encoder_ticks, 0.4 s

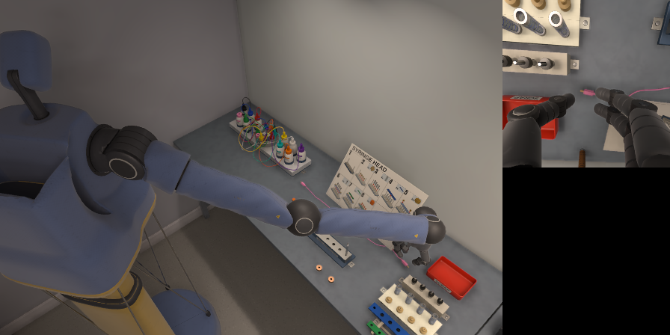R joints 2 61 58 25 -74 -63 -51, 268 -1156 88, 1 1 -100, 63 77 1, 34, tips 0 -31 175, 15 25 177, -15 25 177. Torso joints 928. Base. Camera -585 -845 1402, 67 24 -70, 23 -97 -10
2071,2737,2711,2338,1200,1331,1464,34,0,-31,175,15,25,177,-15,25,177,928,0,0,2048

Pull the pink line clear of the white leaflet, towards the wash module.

2071,2737,2711,2338,1200,1331,1464,40,0,-32,176,15,30,178,-15,31,178,928,0,0,2048
